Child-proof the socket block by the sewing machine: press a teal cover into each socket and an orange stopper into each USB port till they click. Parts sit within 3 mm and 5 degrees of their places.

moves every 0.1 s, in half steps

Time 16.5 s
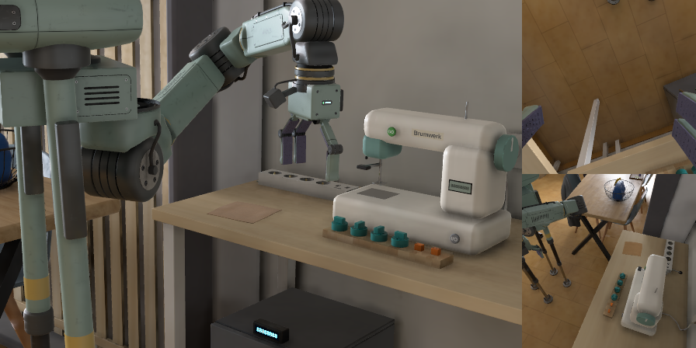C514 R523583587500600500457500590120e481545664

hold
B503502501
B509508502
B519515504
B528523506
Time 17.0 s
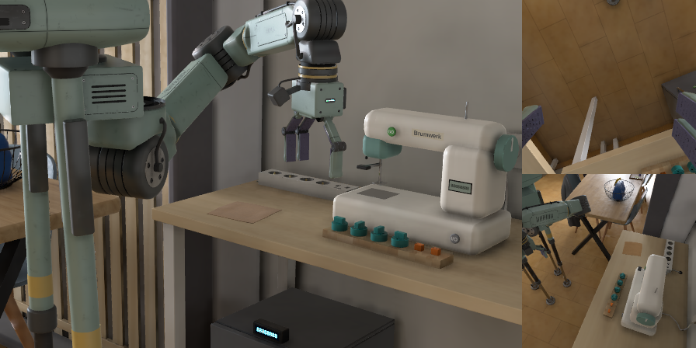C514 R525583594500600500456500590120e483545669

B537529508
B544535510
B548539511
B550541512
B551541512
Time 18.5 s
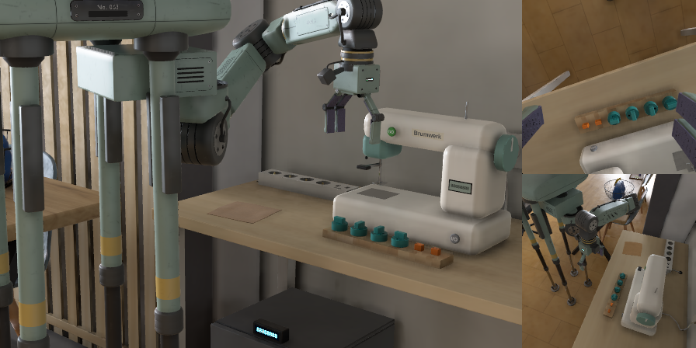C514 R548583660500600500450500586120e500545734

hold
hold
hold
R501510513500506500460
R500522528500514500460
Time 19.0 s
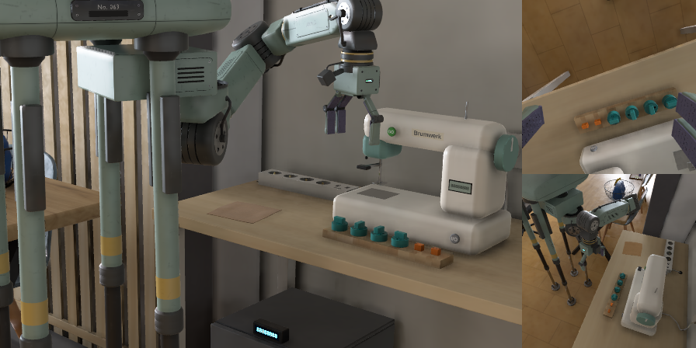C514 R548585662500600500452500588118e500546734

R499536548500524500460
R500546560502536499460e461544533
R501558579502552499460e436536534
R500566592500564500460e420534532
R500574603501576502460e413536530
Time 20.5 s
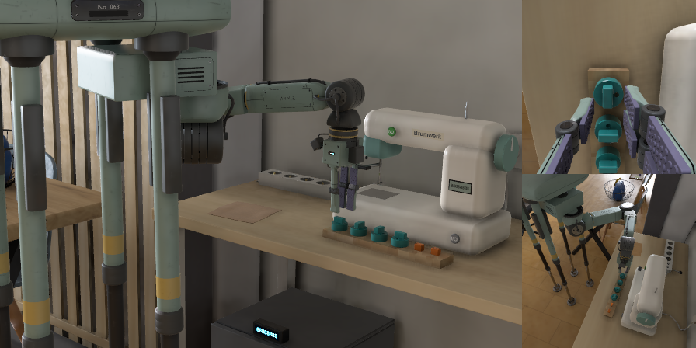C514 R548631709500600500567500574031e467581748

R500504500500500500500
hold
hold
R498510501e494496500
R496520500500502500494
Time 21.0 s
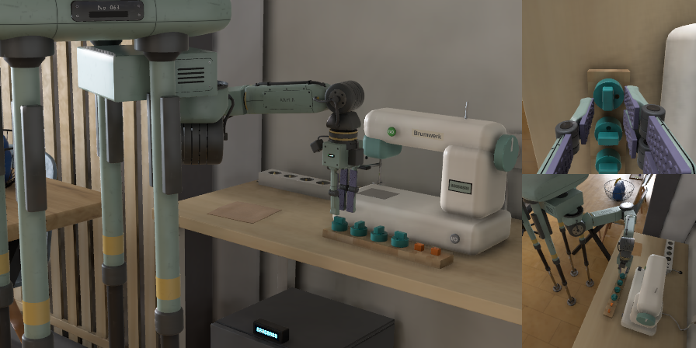C514 R547632709500600500567500574031e467581748

R496526500
R500524500500500500489
R500516500
R500510500
hold
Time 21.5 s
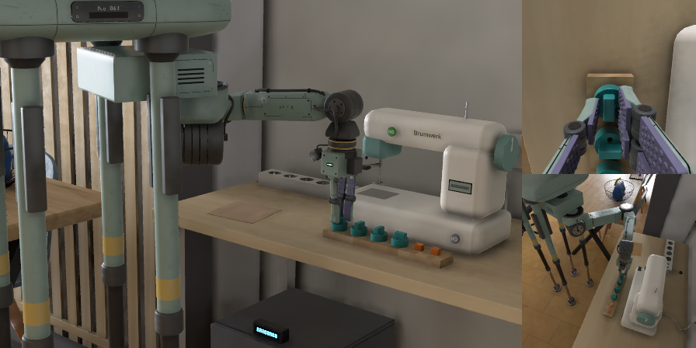C514 R547637709500600500568500574020e466583748

hold
R500500500500500500481
hold
hold
hold
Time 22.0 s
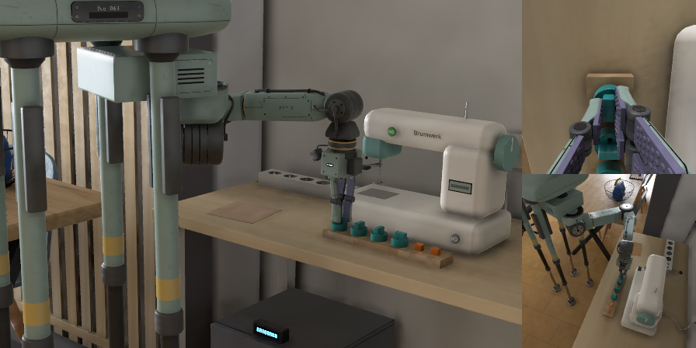C514 R547637709500600500568500574012e466584748

hold
hold
hold
hold
R500482500
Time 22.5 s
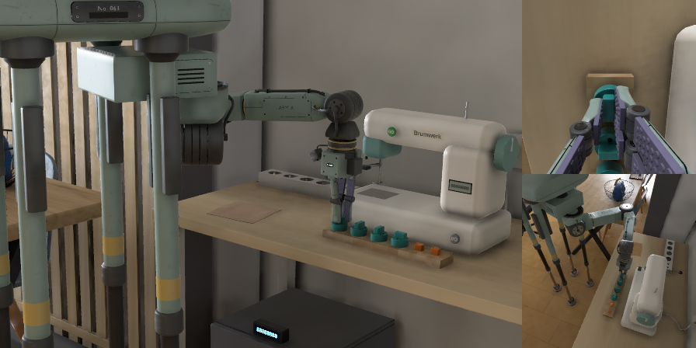C514 R547637709500600500568500574011e466584748

R498462501
R486446508
R469438519500498500500
R441444541500492500500e418446489
R419460562498486501500e384446479
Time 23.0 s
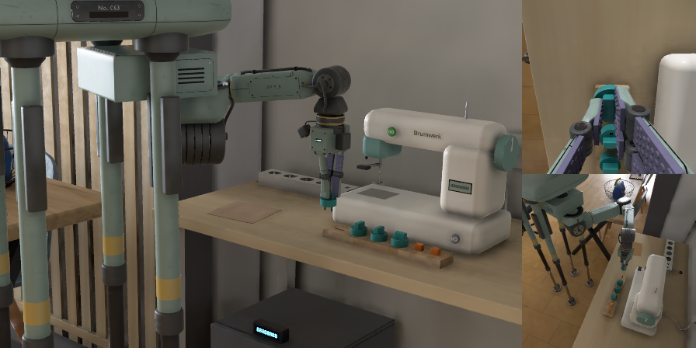C514 R538623715501600501565499576011e458576747

R406476584498482501500e370472470
R410490598499478503500
R421496611501474502500
R437500618503474501500e431510472
R452500629503472501500e458502480
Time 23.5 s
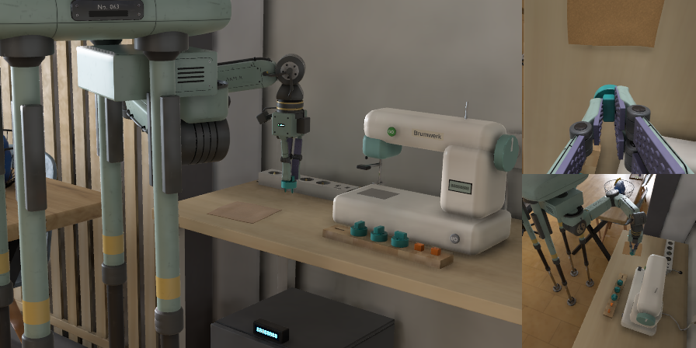C514 R518620742500600500547500588011e430575739

R467500634501470502500e484498491
R481500637500468500500e505500502
R491500639502468499500e522500511
R501500637504470500500e537496518
R504502636503472501500e551490521
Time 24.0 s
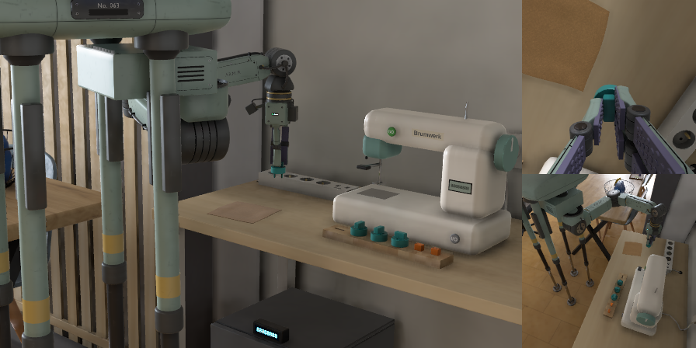C514 R513620778500600499521501598011e431575740

R508502639503472501500e563490523
R509500636504472500500e569494522
R507500633504474500500e577494521
R504504623504478500500e586496522
R500508608504482500500e581494515
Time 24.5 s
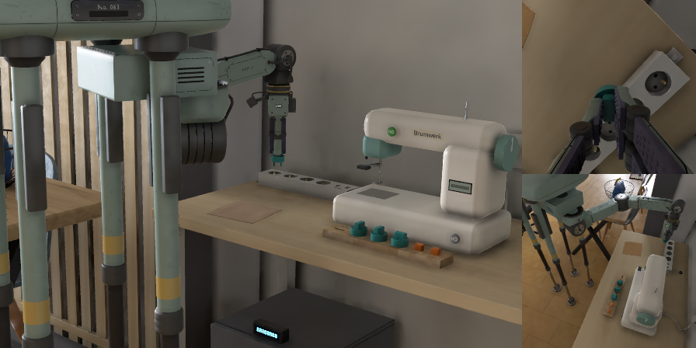C514 R513621812500600499498501600011e451573746

R498510593504486500500
R498516576503488501500
R497522557503492501500
R499526530
R501526513
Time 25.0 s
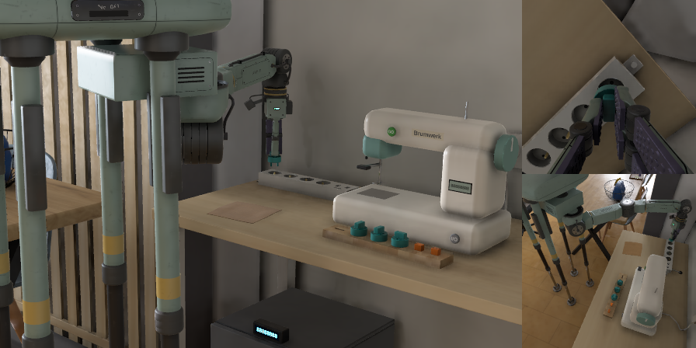C514 R512626827500600500491500600011e468574748

R503518503
hold
hold
hold
R503514501
R504526500500502500500
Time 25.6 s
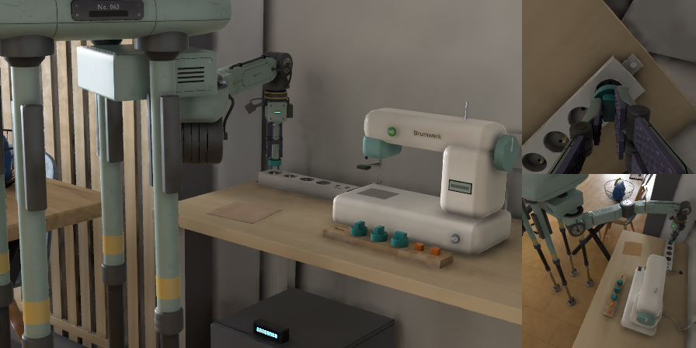C514 R512628827500600500491500600011e468576748

R503528501
R501524502
R500518500
R500516500
R500516500
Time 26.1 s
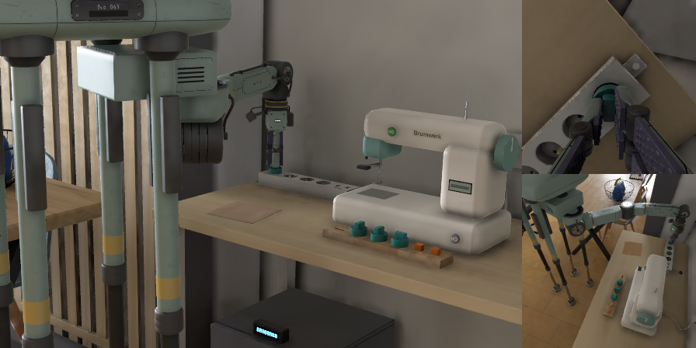C514 R512634827500600500492500600011e468579748

R500518500
R500514500
R500510500
R500506500
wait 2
R500514500
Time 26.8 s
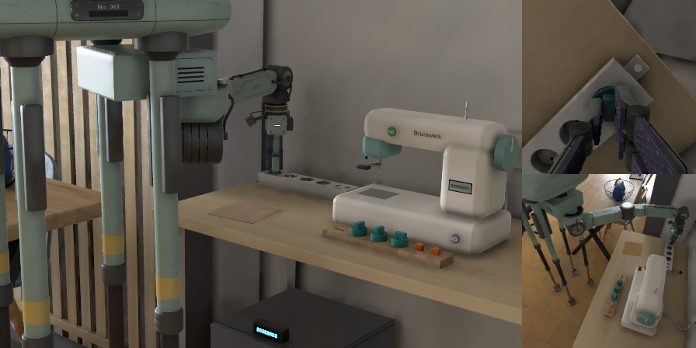C514 R512636827500600500492500600011e468581748

R500520500
R501528502
R502532499
R502526499
R502516499
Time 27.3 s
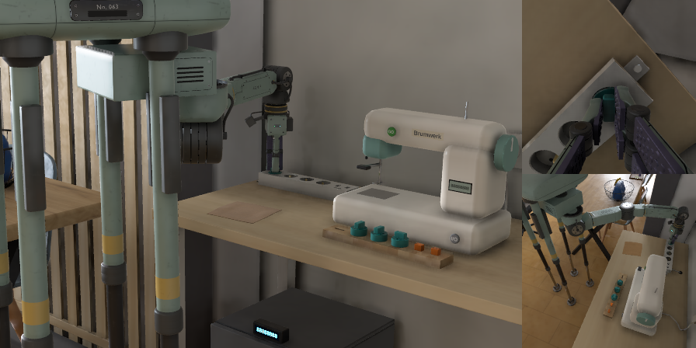C514 R512637827500600501492499600011e468581748

R502506499
R502498499
R502496499
hold
hold
R502496499499500498510
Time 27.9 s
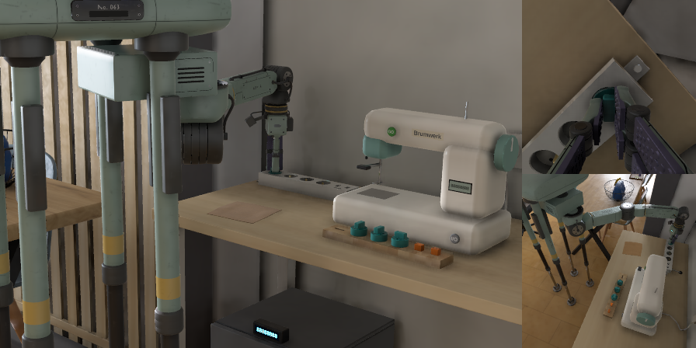C514 R512637827500600500492499600011e468581748

R502496499499500498507
hold
hold
R498492501500500500512e500488500
R498476501
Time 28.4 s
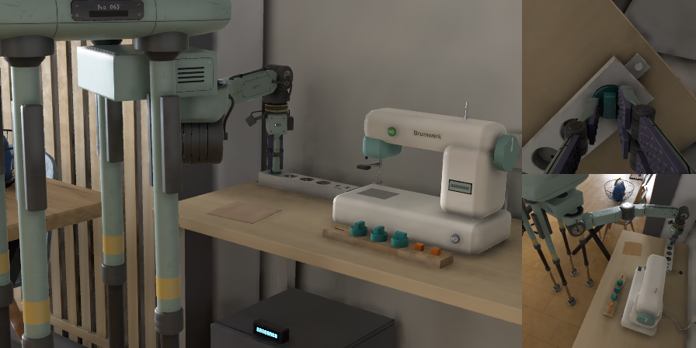C514 R513636827500600500492500600018e468580748

R499462487500498500500
R502458462500496500500
R502464435500492500500
R502474407500490500500e408492489
R503486383498486501500e403498483
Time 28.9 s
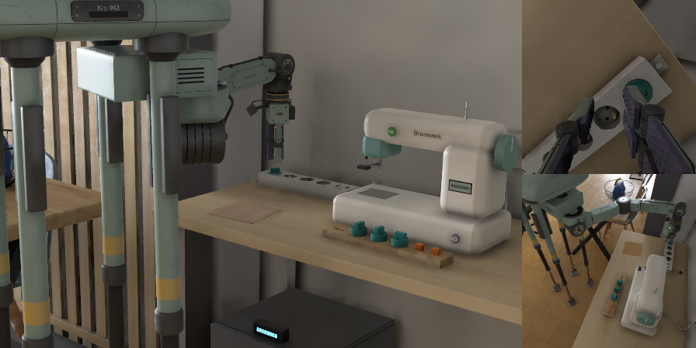C514 R513626814500600501487499599030e453576747

R500494371498482501500e410500480
R503500366497480499500e423504479
R502502364496478500500e430506476
R505502365496478500500e447506480
R507502366496478500500e461502483
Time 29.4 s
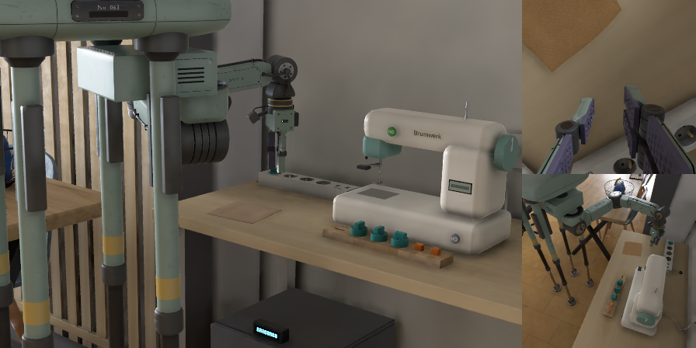C514 R514625780500600502470499595030e433577741

R512502368497476499500e469500487
R518502366497476499500e486498493
R528500369497476499500e500496500
R533504371496476501500e518494508
R542500374496476501500e534492516
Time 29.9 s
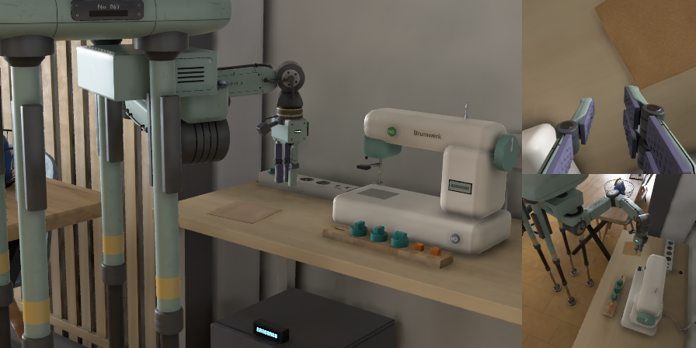C514 R520626746500600502450499587030e430575739

R552500376497476499500e556484521
R563500382497478499500
R572502390497478499500
R582502397497480499500e617482525
R583502411498482501500e619478518
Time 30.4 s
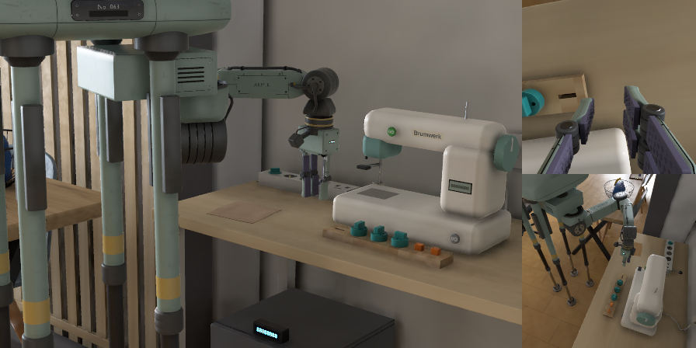C514 R537626716500600501434499575030e452570746

R580504425498486501500e614486511
R575506440499488498500e600492503
R567510452499490498500e585496498
R553516466499494498500e565502496
R537520479499496498500e543504496
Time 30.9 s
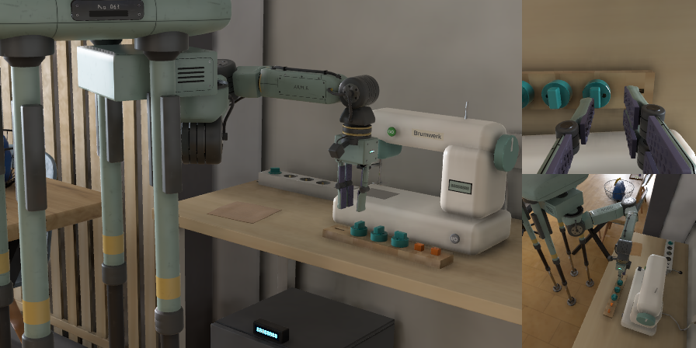C514 R555628701499600501427499568030e477568747

R519524488e520512501
R506518498e503514503
R500510500e500504500
Re496502501
hold
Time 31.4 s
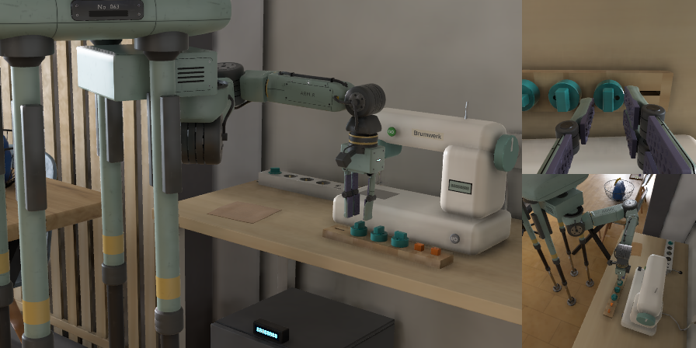C514 R557632700500600500426500567030e480569747

hold
hold
R499510498
R499518498500502500494
R499522498
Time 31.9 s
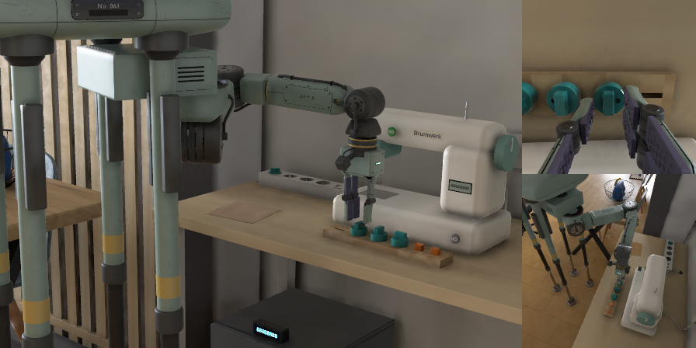C514 R557634700500600500427500568027e480571747

R500520500500500500490
R500516500
R502510499
hold
hold
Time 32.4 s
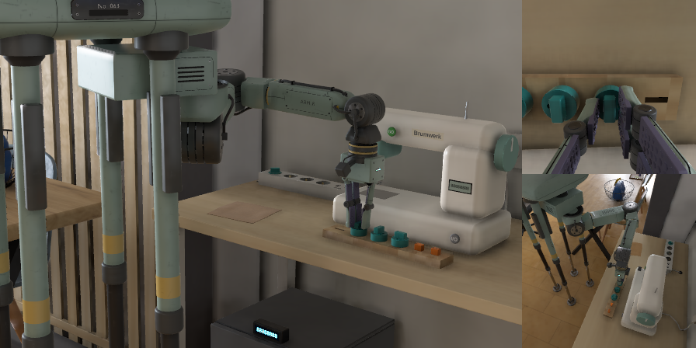C514 R558637699500600500426500568020e481573747

R498500501500500500481
hold
hold
hold
hold
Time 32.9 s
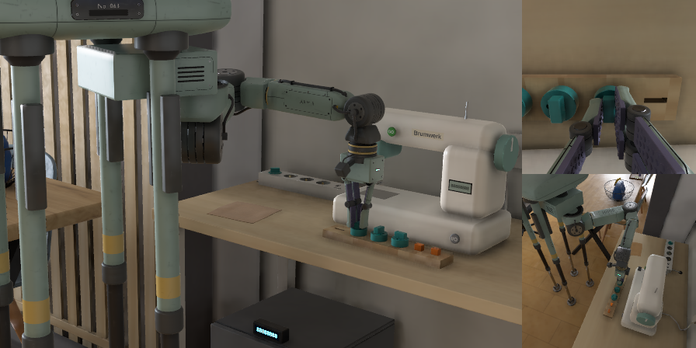C514 R557637700500600500426500568012e481573747

hold
hold
hold
R500482500
R499462503e493478498
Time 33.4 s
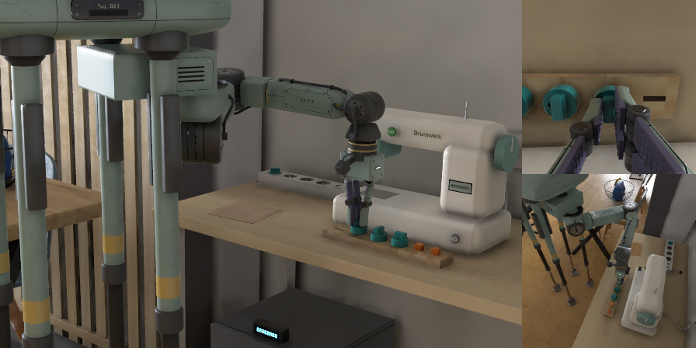C514 R557635700500600500426500568011e481572747

R485444510500504500500e476470499
R466440522500508500500e454470499
R438448544500512500500
R415464564498516501500
R408480582499520503500
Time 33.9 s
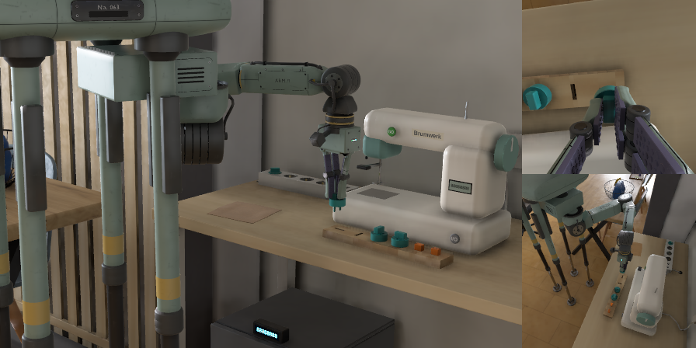C514 R543622710501600500434501575011e464568747

R407490597501524502500e369520485
R416498609501526502500e382522478
R428500617501526502500e404524476
R444502625501526502500e429522479
R456502629501526502500e455520485
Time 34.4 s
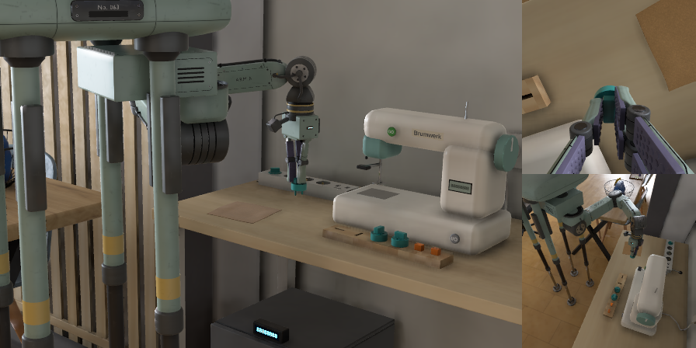C514 R524621740500600499453501588011e435574741

R468500635503528501500e477512492
R478500635503528501500e496510500
R491502639503528501500e518504508
R499502640502526499500e536498514
R506502640502524499500e548498518
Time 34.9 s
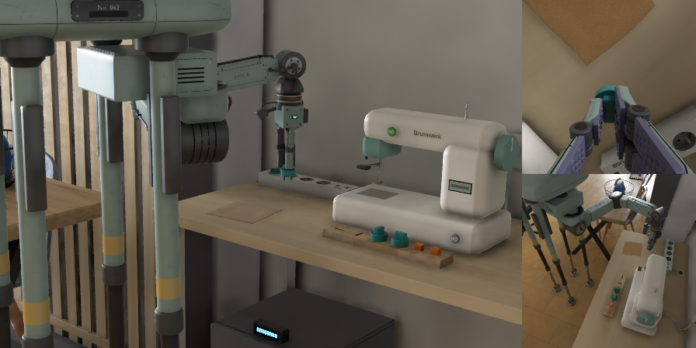C514 R519621776500600499476501597011e436576742

R511500637504524500500e562496521
R514502632504522500500e568494518
R514504623504518500500e576494517
R512506611504512500500e577492515
R513510598503508501500
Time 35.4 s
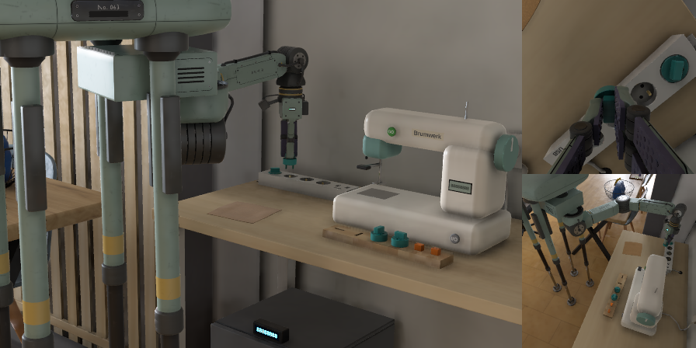C514 R522622808500600499491501600011e455575747

R511518575
R509524556
R507528534
R503526514
R503518503502500499500
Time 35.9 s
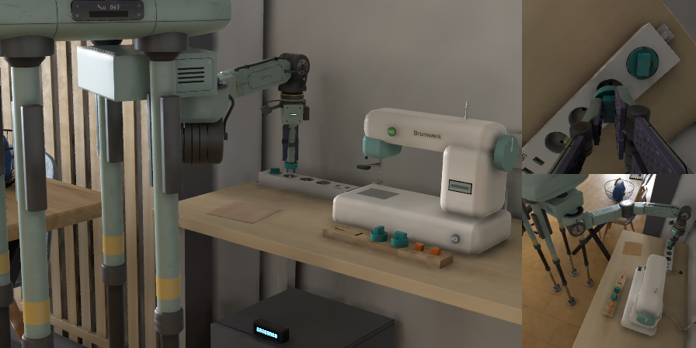C514 R523628818500600500492500600011e467577748

hold
hold
hold
R500510500
R500520500
R498524501
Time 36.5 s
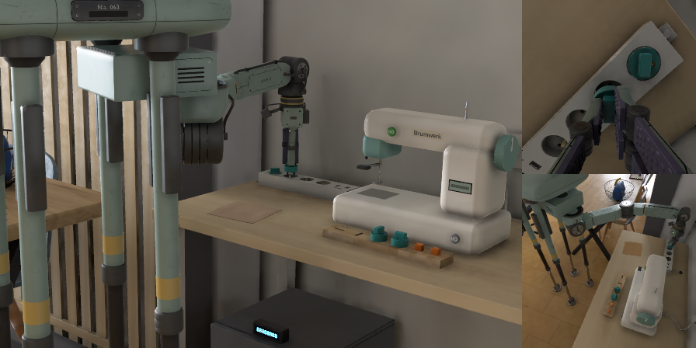C514 R523630818500600500492500600011e466579748

R500520500
R500518500
R500516500
R500516500
R500514500
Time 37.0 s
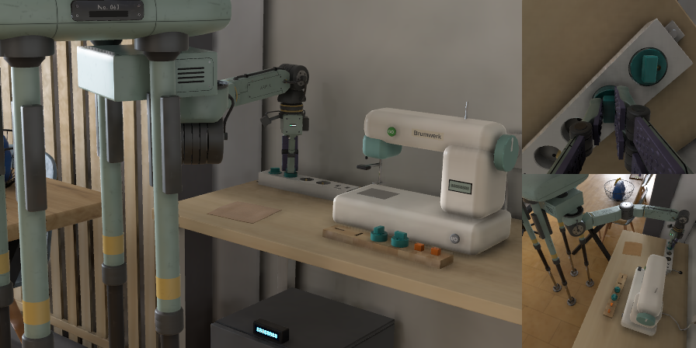C514 R523635818500600500492500600011e466581748

R500514500
R500512500
hold
R500506500500498500500
hold
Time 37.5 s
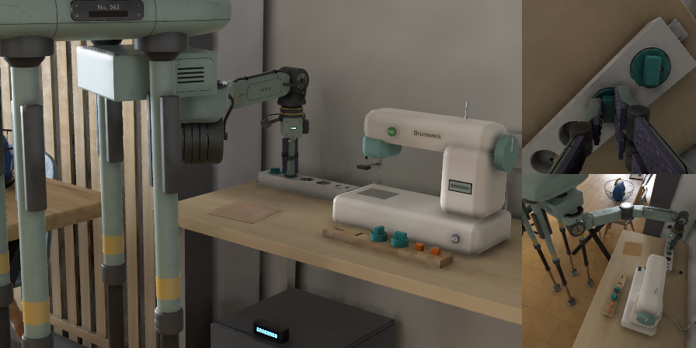C514 R523637818500600500492500600011e465582748

hold
R500514500
R500520500
R500528500e498506501
R500534500
R500526500
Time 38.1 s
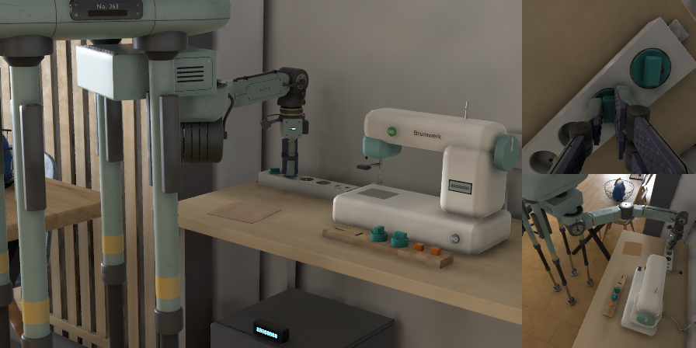C514 R523637818500600501491499600011e465582748

R500516500
R500506500
R500498500
R500496500
hold
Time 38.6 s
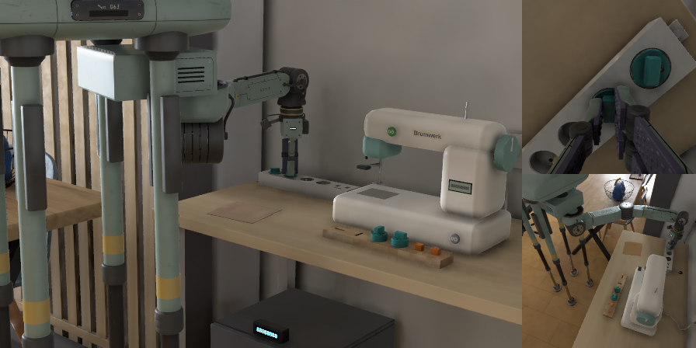C514 R523637818500600500491500600011e465582748

hold
R500496500500500500510
R500496500500500500507
hold
hold
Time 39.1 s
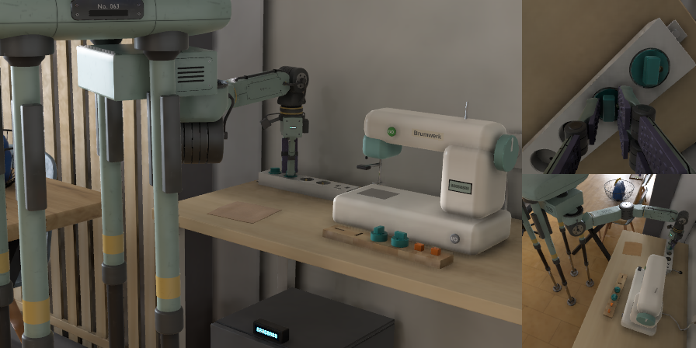C514 R523636818500600500491500600018e465581748

R500492500500500500512
R500476500
R499462486
R495456461
R492462430e436482495
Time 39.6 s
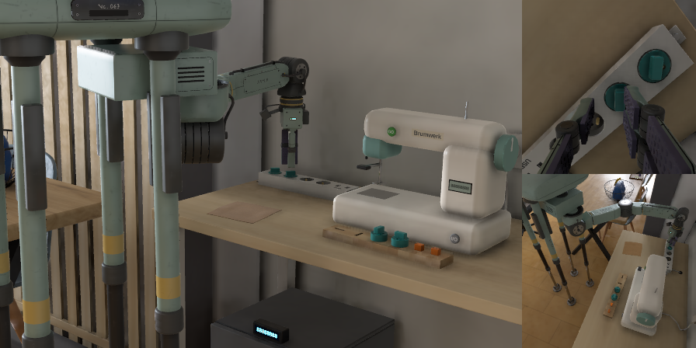C514 R522628813500600501491499600030e462579748

R487474402498498501500e418488489
R486488383498492501500e412500483
R486494372498486501500e420506482
R489498364498482501500e427506479
R491502364497480499500e441508480
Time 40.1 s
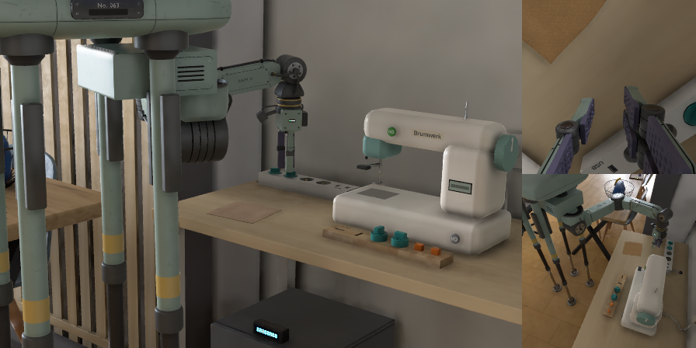C514 R519626781500600502481498598030e440578743

R498504363496480500500e455508483
R503500361496478500500e467504487
R510502363496476501500e487500494
R517502364498474501500e500500500
R528502364497474499500e517492506
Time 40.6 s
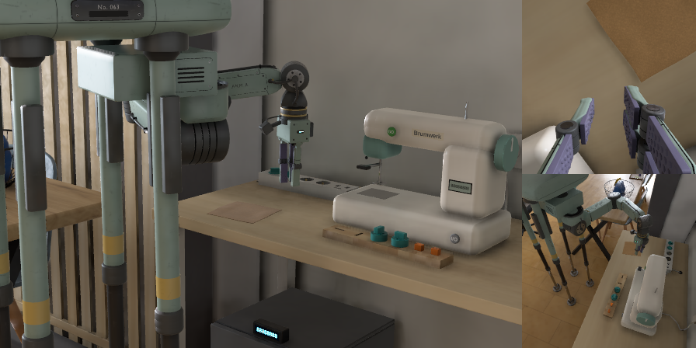C514 R522626745500600502461498592030e433578740

R539502366497474499500
R549502375496474500500
R562502379496474500500e588484526
R572500383498474501500e609474526
R583500390498476501500e627472521
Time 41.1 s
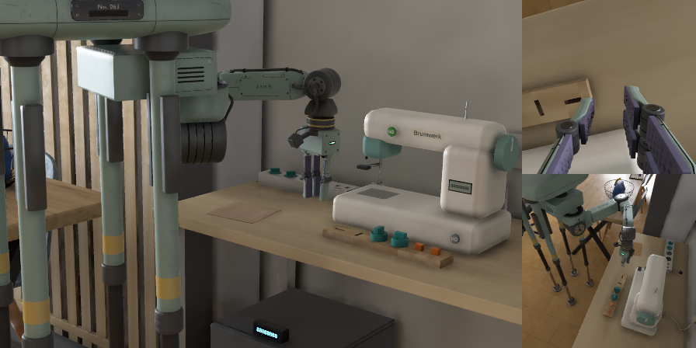C514 R537626714499600501440499580030e451574746

R590502402497478499500e633476510
R592502416499480498500
R589504430499484498500
R584506441499486498500
R569510458499490498500
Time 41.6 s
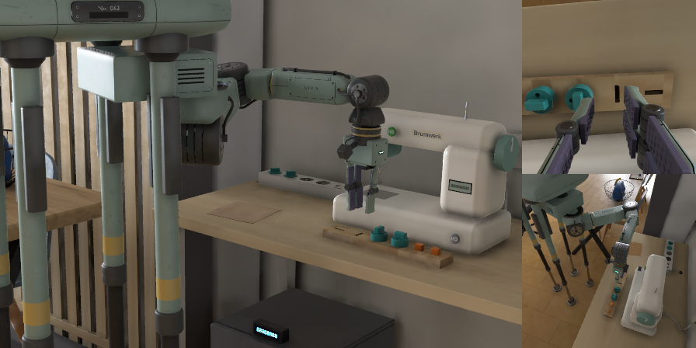C514 R560627695499600501429499570030e484569746

R558514466499492498500
R539520480
R520524490
R506518498
R500510500499500498500e496500501
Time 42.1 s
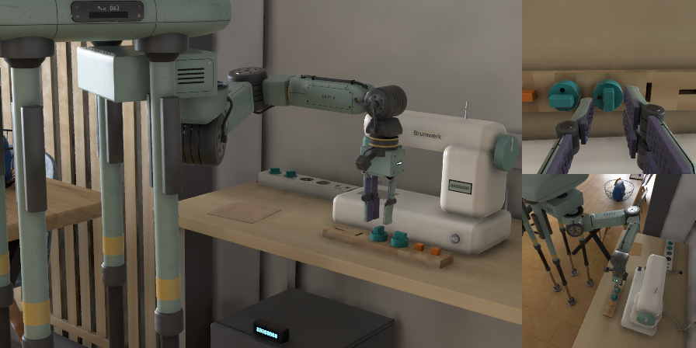C514 R567632691500600501427499568030e494571744

hold
hold
hold
R500508500
R500518500500498500494
R500522500
